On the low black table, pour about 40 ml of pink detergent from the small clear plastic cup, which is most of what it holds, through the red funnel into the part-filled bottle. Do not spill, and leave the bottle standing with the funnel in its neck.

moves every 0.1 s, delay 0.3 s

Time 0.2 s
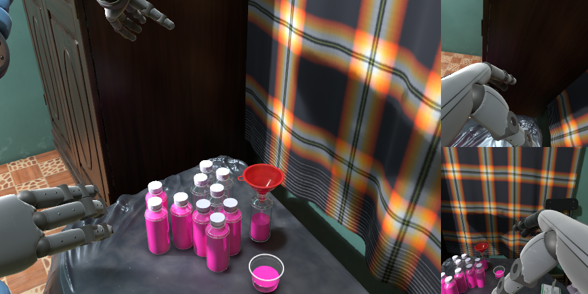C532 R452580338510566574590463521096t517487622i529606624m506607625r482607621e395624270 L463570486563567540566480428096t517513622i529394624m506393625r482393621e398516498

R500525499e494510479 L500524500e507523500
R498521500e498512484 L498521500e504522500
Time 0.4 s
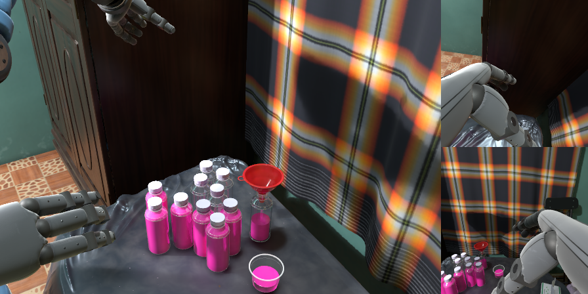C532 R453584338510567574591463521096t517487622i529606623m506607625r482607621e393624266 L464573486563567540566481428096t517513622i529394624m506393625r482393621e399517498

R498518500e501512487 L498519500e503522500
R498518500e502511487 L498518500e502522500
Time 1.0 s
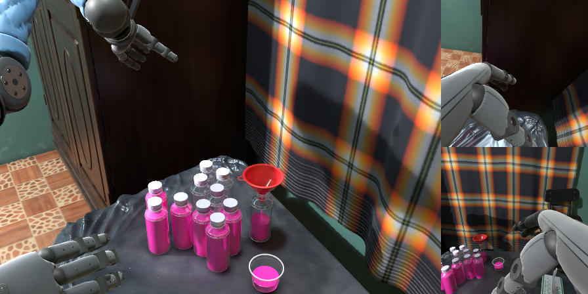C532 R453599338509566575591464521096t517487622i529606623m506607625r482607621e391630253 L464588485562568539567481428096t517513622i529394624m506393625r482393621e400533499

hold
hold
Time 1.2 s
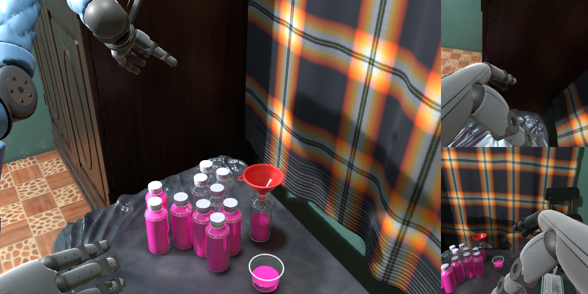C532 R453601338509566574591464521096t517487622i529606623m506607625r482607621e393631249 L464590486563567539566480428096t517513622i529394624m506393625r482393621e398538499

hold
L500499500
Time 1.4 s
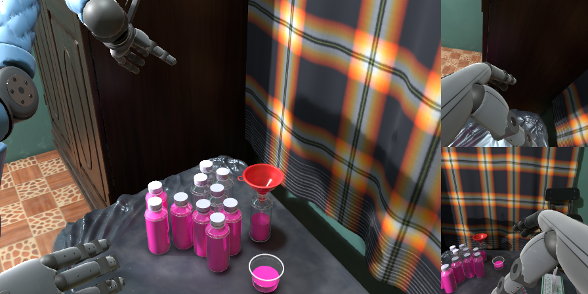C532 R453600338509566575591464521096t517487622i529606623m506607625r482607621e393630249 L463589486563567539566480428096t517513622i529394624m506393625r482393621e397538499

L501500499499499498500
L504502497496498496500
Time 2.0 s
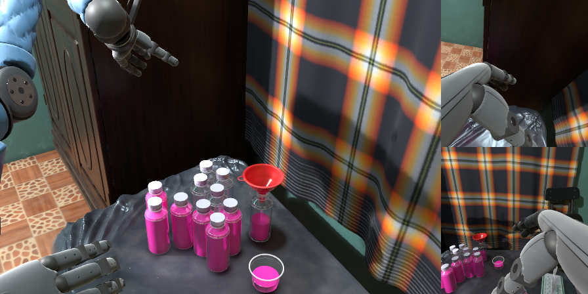C532 R453601338509566575591464521096t517487622i529606623m506607625r482607621e393630249 L465590485565566538567475430096t517513622i529394623m506393625r482393621e398538499

L519515485478488487500e521526513
L520518483475485486500e522530513
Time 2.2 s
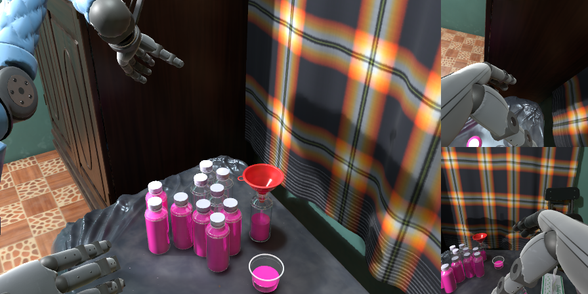C532 R453601338509566575591464521096t517487622i529606623m506607625r482607621e393630249 L468593483568565534567464436096t517513622i529394623m506393625r482393621e401541501

L521519480472482487500e522534513
L520519479469479489500e522539512
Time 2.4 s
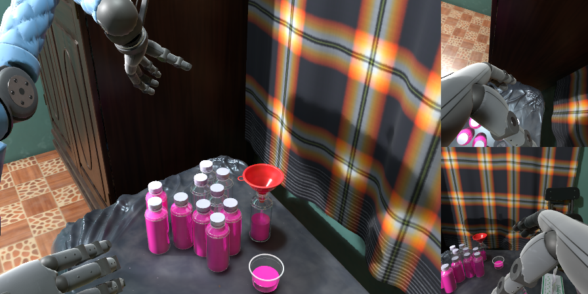C532 R453601338509566575591464521096t517487622i529606623m506607625r482607621e393630249 L472596479571563530568448448096t517513622i529394623m506393625r482393621e404546504

L520520478467476491500e520542511
L518520477465473494500e518545509
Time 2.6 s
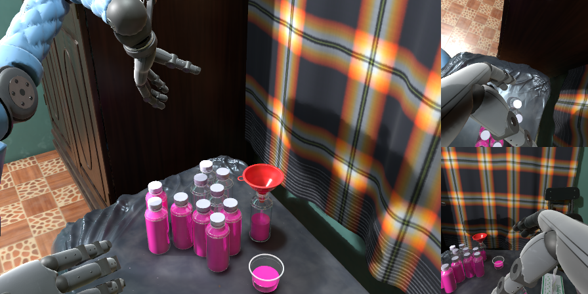C532 R453601338509566575591464521096t517487622i529606623m506607625r482607621e393630249 L477601475574561527567432469096t517513622i529394623m506393625r482393621e409552507

L517520477464471497500e517549506
L516519478464470500500e513550504
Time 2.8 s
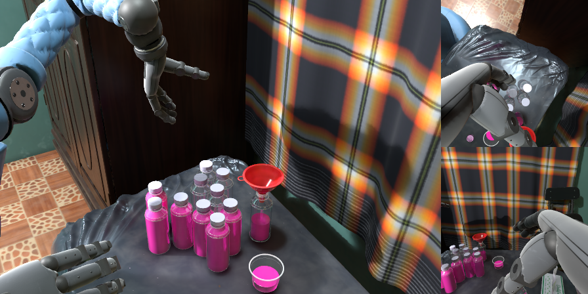C532 R453601338509566575591464521096t517487622i529606623m506607625r482607621e393630249 L482605470575562525564423498096t517513622i529394623m506393625r482393621e413561510

L514517479464469504500e509547501
L512515480464469507500e506545498
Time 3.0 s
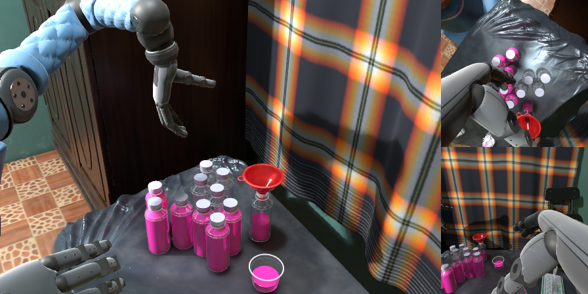C532 R453601338509566575591464521096t517487622i529606623m506607625r482607621e393630249 L487610465572566524558425532096t517513622i529394623m506393625r482393621e417571512

L511513483465469510500e503544496
L510512486467471512500
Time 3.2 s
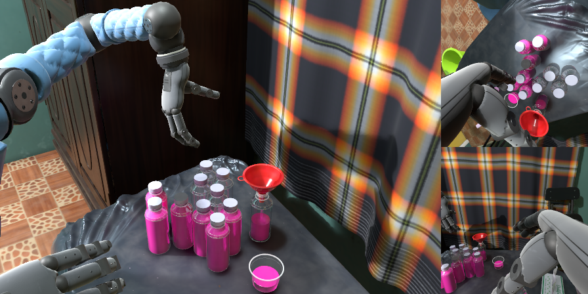C532 R453601338509566575591464521096t517487622i529606623m506607625r482607621e393630249 L490615460566573521547439564096t517513622i529394623m506393625r482393621e420583513

L510511488470474513500
L509509491473477513500
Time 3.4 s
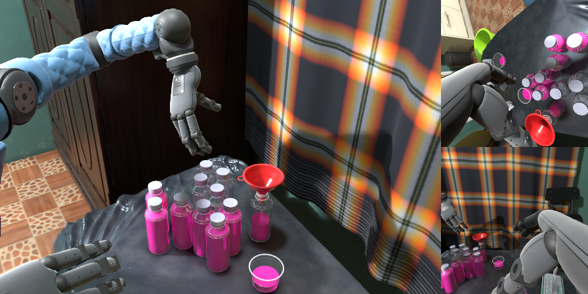C532 R453601338509566575591464521096t517487622i529606623m506607625r482607621e393630249 L493618455556582514531463588096t517513622i529394623m506393625r482393621e422593512

L507506493476480513500
L506506495479483512500
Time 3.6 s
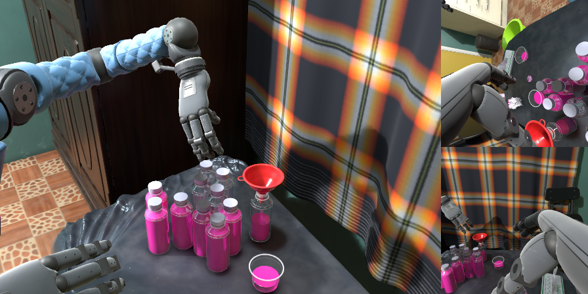C532 R453601338509566575591464521096t517487622i529606623m506607625r482607621e392630249 L495622452546589504513489599096t517513622i529394623m506393625r482393621e422603511

L505504496483486509500
L503503498488490507500e499517493
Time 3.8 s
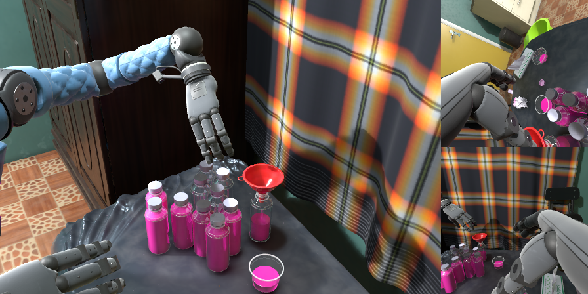C532 R453601338509566575591464521096t517487622i529606623m506607625r482607621e392630249 L497624450536593493496510599096t517513622i529394623m506393625r482393621e421611509

L501501499492494505500
L500500499496497502500
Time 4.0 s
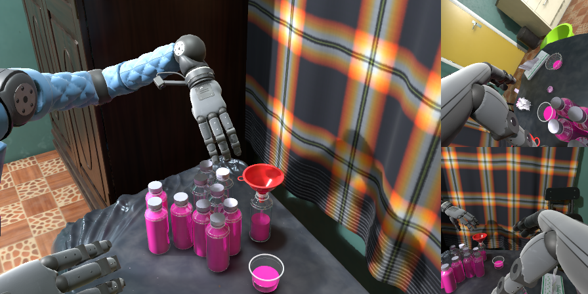C532 R453601338509566575591464521096t517487622i529606623m506607625r482607621e392630249 L498625448529594482482524596096t517513622i529394623m506393625r482393621e420617508

hold
L499499500500500500500
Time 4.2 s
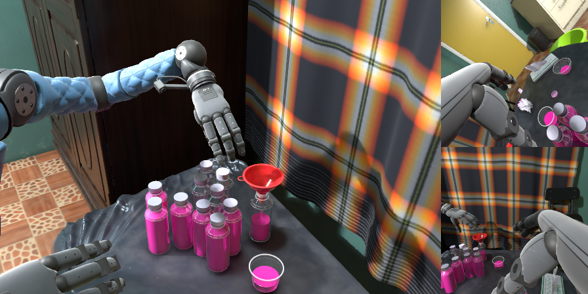C532 R453601338509566575591464521096t517487622i529606623m506607625r482607621e392630249 L499626448526594476475530592096t517513622i529394623m506393625r482393621e420621506

hold
hold
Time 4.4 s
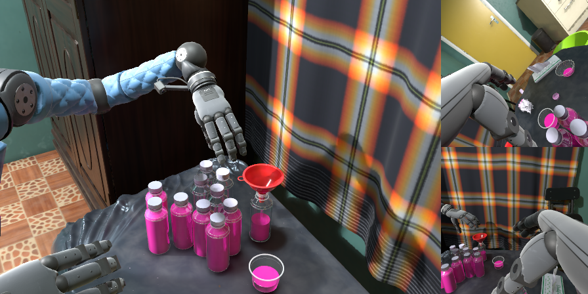C532 R453601338509566575591464521096t517487622i529606623m506607625r482607621e392630249 L499626448526593475473532591096t517513622i529394623m506393625r482393621e419622506

hold
hold
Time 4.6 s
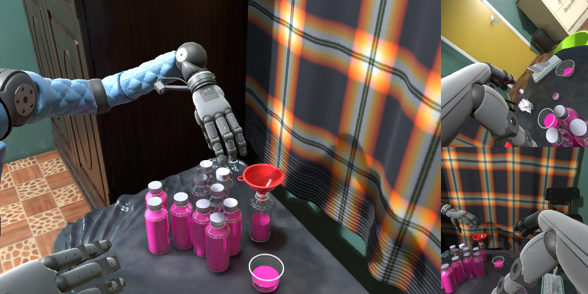C532 R453601338509566575591464521096t517487622i529606623m506607625r482607621e392630249 L499626448525593475473532591096t517513622i529394623m506393625r482393621e419622506

L498497500
L497496499
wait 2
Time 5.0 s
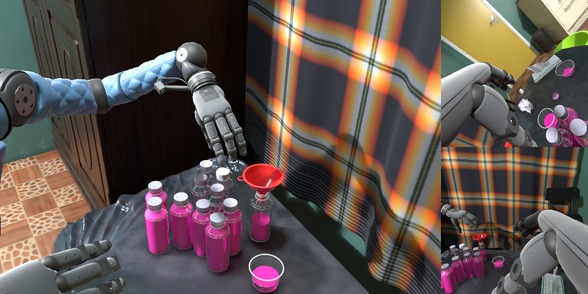C532 R453601338509566575591464521096t517487622i529606623m506607625r482607621e392630249 L499626448525593475473532591096t517513622i529394623m506393625r482393621e419622506

L499499500
hold
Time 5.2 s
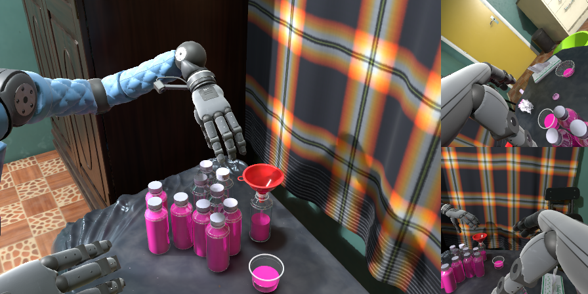C532 R453601338509566575591464521096t517487622i529606623m506607625r482607621e392630249 L499626448525593475473532591096t517513622i529394623m506393625r482393621e419622506

L504502495500497502500
L510506489500493504500
L517510483501490506500
L522513477501487508500
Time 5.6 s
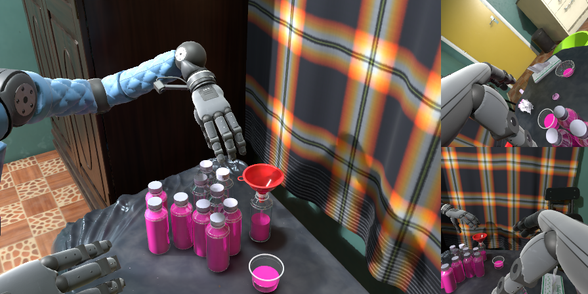C532 R453601338509566575591464521096t517487622i529606623m506607625r482607621e392630249 L499626448525593475473532591096t517513622i529394623m506393625r482393621e419622506

L525516475500484509500
L526517474500484509500
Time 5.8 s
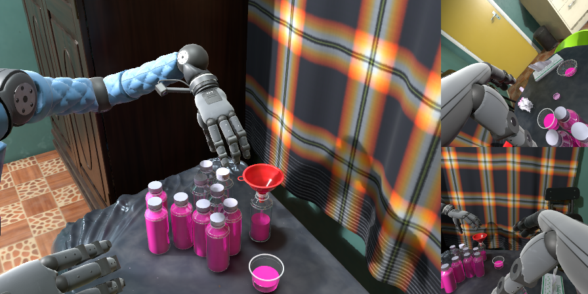C532 R453601338509566575591464521096t517487622i529606623m506607625r482607621e392630249 L501628445523594476467531589096t517513622i529394623m506393625r482393621e421621506

L526519474500484509500
L525521475500483509500
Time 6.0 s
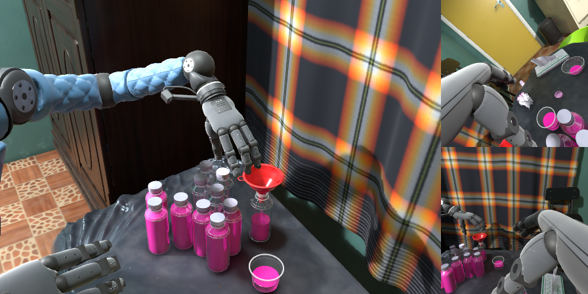C532 R453601338509566575591464521096t517487622i529606623m506607625r482607621e392630249 L506631441519596479457527586096t517513622i529394623m506393625r482393621e425618505

L523525477500483509500
L521528479500484509500
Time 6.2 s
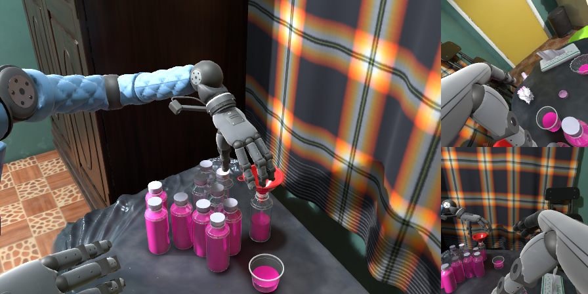C532 R453601338509566575591464521096t517487622i529606623m506607625r482607621e392630249 L512636435514597482445523580096t517513622i529394623m506393625r482393621e432619502

L516532482500484510500
L512535486501484509500
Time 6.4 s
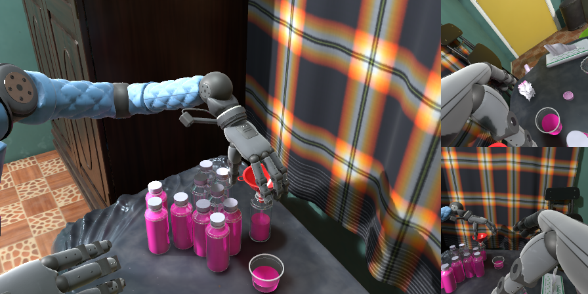C532 R453601338509566575591464521096t517487622i529606623m506607625r482607621e392630249 L518641430509598483433518572096t517513622i529394623m506393625r482393621e438622497

L508534490501485508500
L505531493500487507500
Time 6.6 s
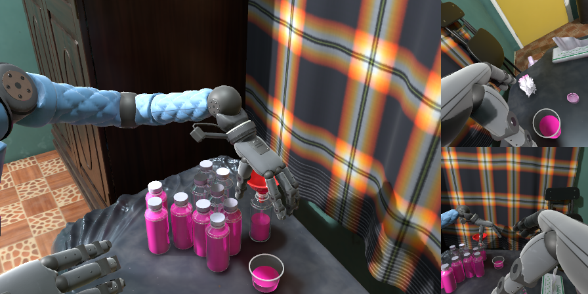C532 R453601338509566575591464521096t517487622i529606623m506607625r482607621e392630249 L522647426504599484424513563096t517513622i529394623m506393625r482393621e442626491

L502527496500492504500
L499521498
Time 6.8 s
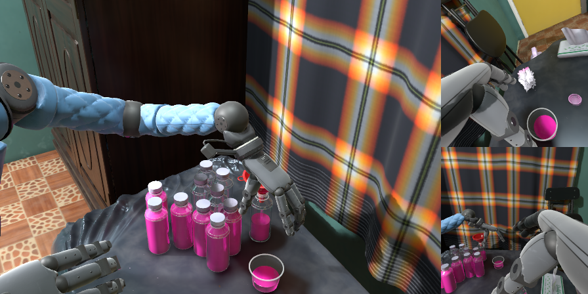C532 R453601338509566575591464521096t517487622i529606623m506607625r482607621e392630249 L525655422498599485416506554096t517513622i529394623m506393625r482393621e445629486

L498512499
L499503500500500500500
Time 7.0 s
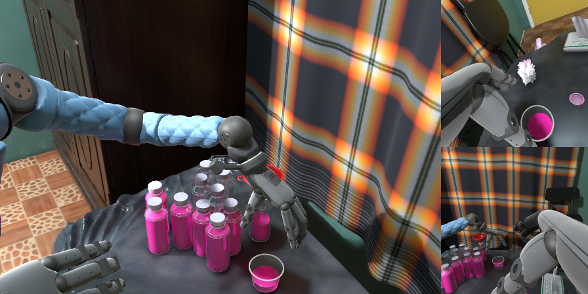C532 R453601338509566575591464521096t517487622i529606623m506607625r482607621e392630249 L526663421493599484411501545096t517513622i529394623m506393625r482393621e445632483

hold
hold
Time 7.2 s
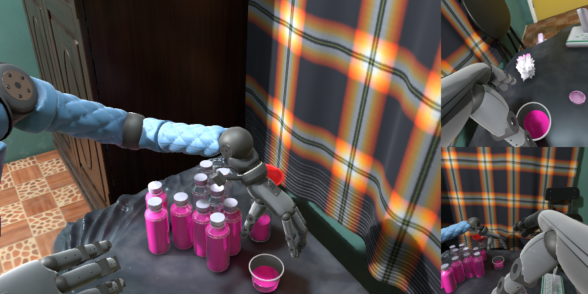C532 R453601338509566575591464521096t517487622i529606623m506607625r482607621e392630249 L526668420493598484410500543096t517513622i529394623m506393625r482393621e445634482

L499507499
L498517497
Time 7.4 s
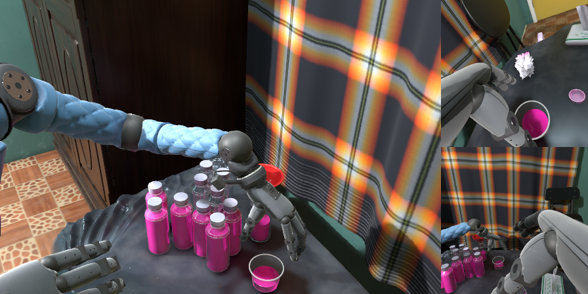C532 R453601338509566575591464521096t517487622i529606623m506607625r482607621e392630249 L526669420492598484410500543096t517513622i529394623m506393625r482393621e444635481

L497525496
L496528495t500498501i500502501m500503500r500503500
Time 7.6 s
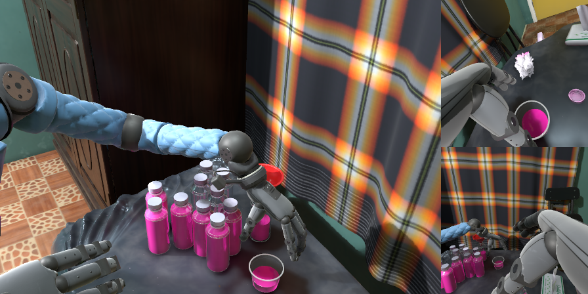C532 R453601338509566575591464521096t517487622i529606623m506607625r482607621e392630249 L526669420493598484410500543096t517513622i529394623m506393625r482393621e445635481

L497527496t500496501i500504501m500505500r500505500
L497523497t500493501i499507501m500507500r501507500
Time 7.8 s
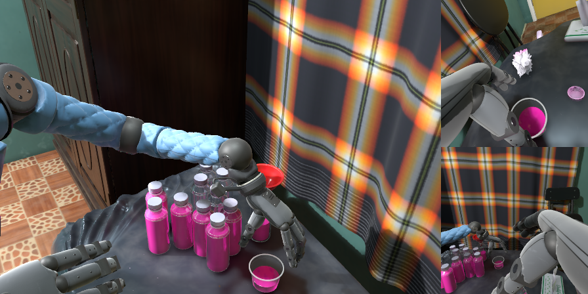C532 R453601338509566575591464521096t517487622i529606623m506607625r482607621e392630249 L526674419492598484410500543096t517513622i529394623m506393625r482393621e444636481

L498517498t500489501i499511501m500511500r501510500
L498512499t500493501i499511500m500512500r501511500
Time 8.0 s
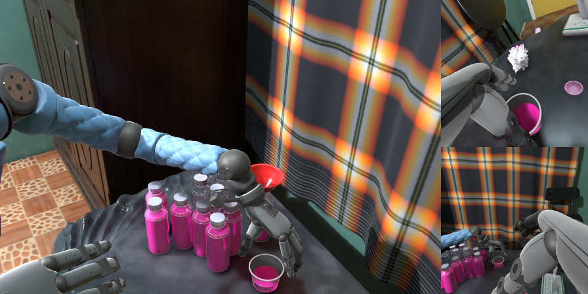C532 R453601338509566575591464521096t517487622i529606623m506607625r482607621e392630249 L525681418492598484410500543096t517512622i529395624m506395625r482395621e442639479

L499505499t500494500i500504500m500505500r500505500
Lt500495500i500503500m500504500r500504500
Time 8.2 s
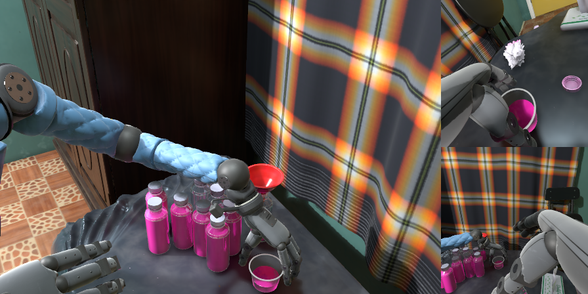C532 R453601338509566575591464521096t517487622i529606623m506607625r482607621e392630249 L525686418492598484410500543090t517507623i528400625m506399625r483399621e441641478

hold
Li500502500r501507500
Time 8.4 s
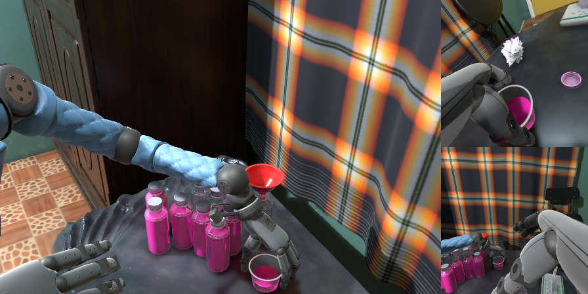C532 R453601338509566575591464521096t517487622i529606623m506607625r482607621e392630249 L525689418492598484410500543077t517502624i528408625m506407625r483407621e441642477

Lt500491501i500506500m500504500r501507500
Lt500495500i500503500m500505500r500504500
Li500504500m500505500r500505500
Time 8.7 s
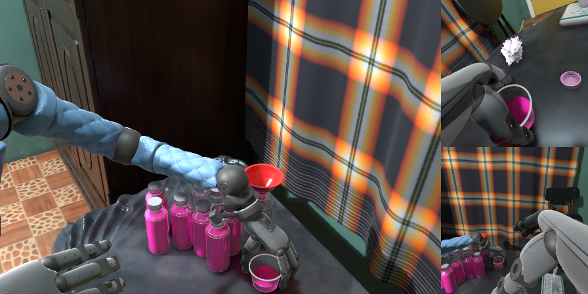C532 R453601338509566575591464521096t517487622i529606623m506607625r482607621e392630249 L525689418492598484410500543072t517498624i528409625m506409625r483408621e441642477

Lt500499500i500504500m500505500r500505500
Lt500503500m500499500
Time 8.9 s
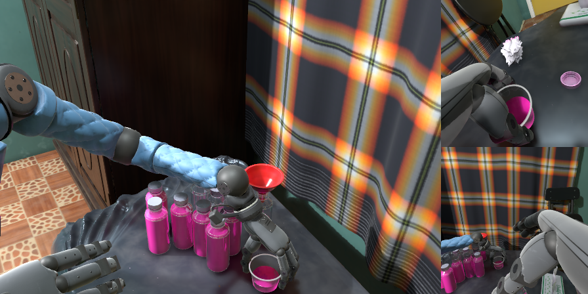C532 R453601338509566575591464521096t517487622i529606623m506607625r482607621e392630249 L525689418492598484410500543069t517496624i527411625m506410625r484413621e441642477

Li500504500m500499500r500505500
Li500504500r500505500
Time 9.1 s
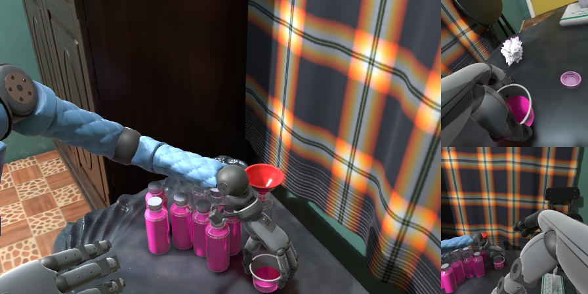C532 R453601338509566575591464521096t517487622i529606623m506607625r482607621e392630249 L525689417492598484410500543063t517492624i527413625m506413625r484415621e441642477

Li500504500r500505500
Lt500498500i500501500m500501500r500499500
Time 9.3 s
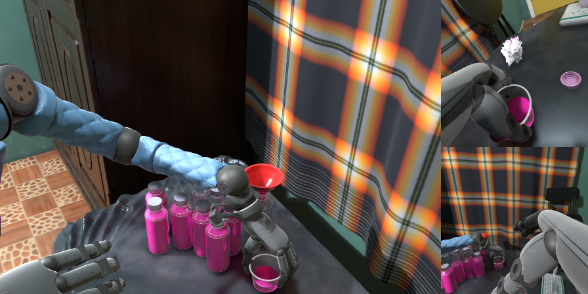C532 R453601338509566575591464521096t517487622i529606623m506607625r482607621e392630249 L525689417493598484410500543062t517493624i527416625m506414625r484419621e441642477

Lt500489500i500504500m500503500
Lt501481499i499508499m500505499
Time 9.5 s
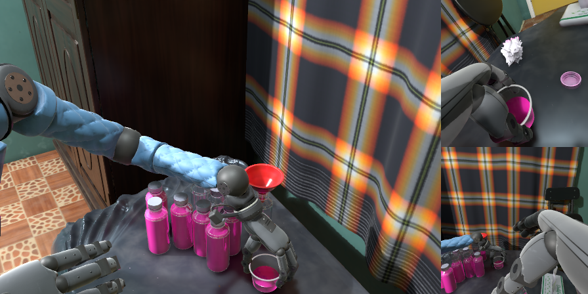C532 R453601338509566575591464521096t517487622i529606623m506607625r482607621e392630249 L525689417493598484410500543063t517495624i527418625m506413625r485422621e441642477

Lt501481499i499510499m500505499
Lt501481498i499514498m500508499r500501500
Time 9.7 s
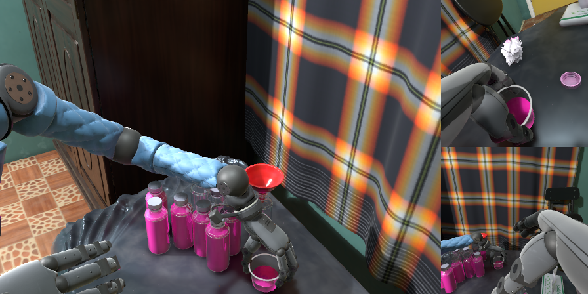C532 R453601338509566575591464521096t517487622i529606623m506607625r482607621e392630249 L525689418493598484410500543063t517496624i527419625m506413625r485423621e441642477

Lt501481498i499514498m500509499r500503500
Li499514498r500504500
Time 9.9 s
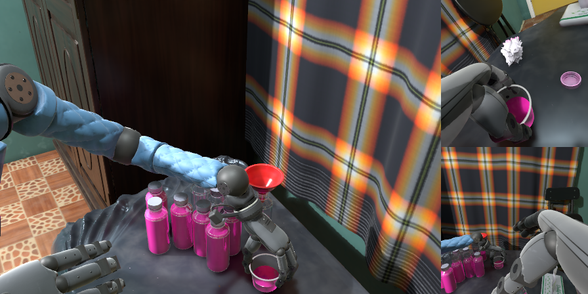C532 R453601338509566575591464521096t517487622i529606623m506607625r482607621e392630249 L525689418493598484410500543058t517491624i527418625m506414625r485421621e441642477

L499497500t502482498
L499491500
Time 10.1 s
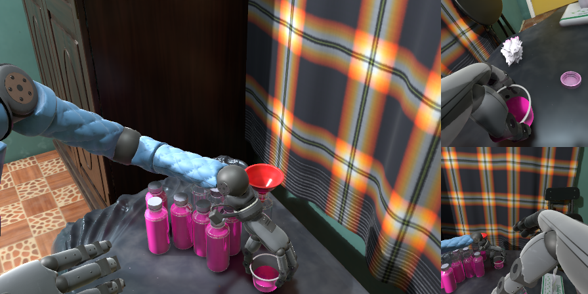C532 R453601338509566575591464521096t517487622i529606623m506607625r482607621e392630249 L525689418492598484410500543056t517490624i527419625m506415624r485421621e441642477

L500482500500501500500
L500470501500506500500
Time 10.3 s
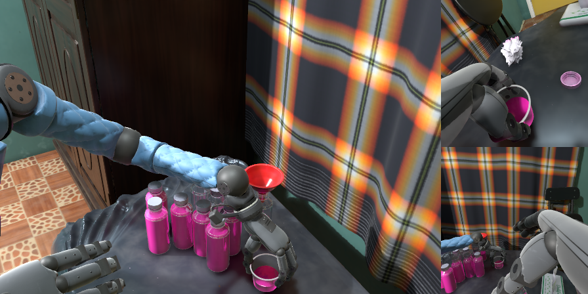C532 R453601338509566575591464521096t517487622i529606623m506607625r482607621e392630249 L525689418492598484410500543055t516489624i527420625m506416624r485423621e441642477

L500461502499511499500t502480498i499513498m500509499r500503499
L501453504499514499500
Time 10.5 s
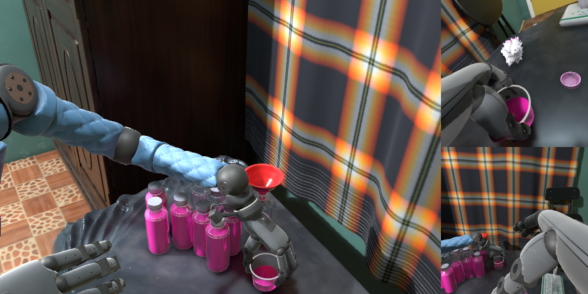C532 R453601338509566575591464521096t517487622i529606623m506607625r482607621e392630249 L525688418492598484410500543055t517490624i527420625m506416624r485423621e441641478

L503448506499515500500
L505445509500516500500
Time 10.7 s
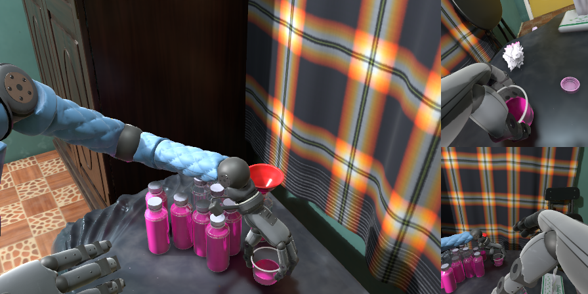C532 R453601338509566575591464521096t517487622i529606623m506607625r482607621e392630249 L525682418492598485411500546054t517489624i526421624m506417624r485423621e442639479

L507446512500516500500
L510450517500515498500
